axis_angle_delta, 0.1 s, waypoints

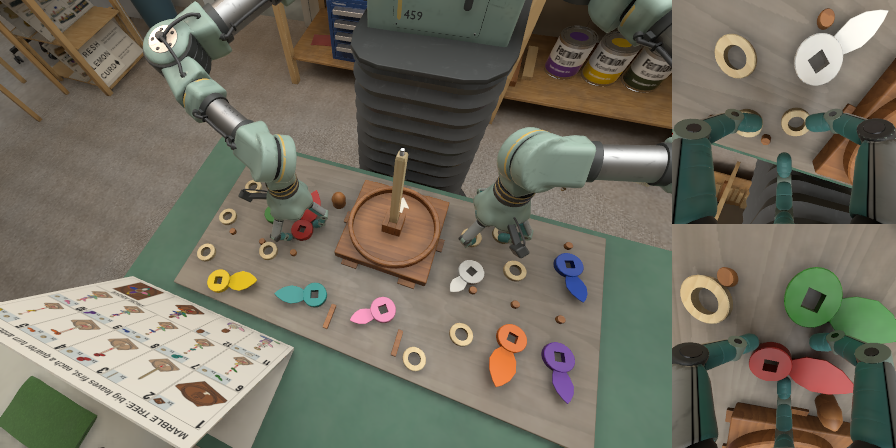R 463 -178 22, 0 0 -100, -97 23 0, 63, tips 0 -39 141, 34 20 141, -34 20 141. L 365 208 49, 0 0 -100, 82 -58 0, 52, tips 0 34 136, 30 -17 136, -30 -17 135. Base. Camera 734 94 684, -40 -25 -88, -37 92 -10

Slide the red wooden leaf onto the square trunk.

right position: -0.1 -0.1 -0.4; rotation: 0.00 -0.96 0.29 0.1; gripper: 5.4; thumb: 0.0 0.5 -0.6; index: -0.5 -0.3 -0.6; middle: 0.4 -0.2 -0.6
left position: 0.0 0.0 0.0; rotation: 0.24 -0.08 -0.97 0.3; gripper: 5.2; thumb: 0.0 0.0 0.0; index: 0.0 0.1 0.0; middle: 0.0 0.0 0.0
base: 0.0 -0.1 0.0
